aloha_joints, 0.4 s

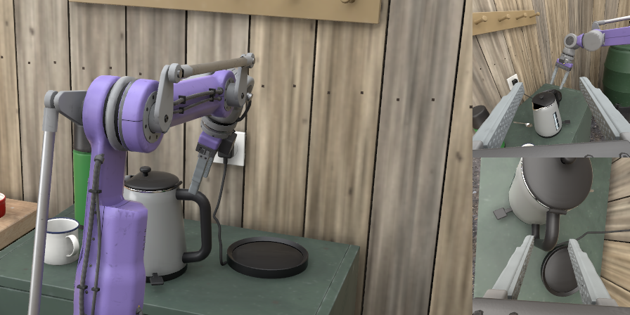R joints 1 8 91 22 69 81, 535 -104 221, 29 34 -89, 95 -1 31, 49. L joints 55 -13 83 86 113 83, 322 251 469, 52 -85 -11, -85 -52 -2, 80. Torso joints 324. Camera -879 -630 734, 91 29 -29, 31 -95 3
[0.959, -0.229, 1.454, 1.503, 1.968, 1.449, 1.00, 0.018, 0.145, 1.590, 0.381, 1.205, 1.419, 0.62, 0.324]

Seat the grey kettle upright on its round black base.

[0.959, -0.228, 1.454, 1.503, 1.968, 1.449, 1.00, -0.022, 0.214, 1.717, 0.369, 1.194, 1.449, 0.62, 0.324]
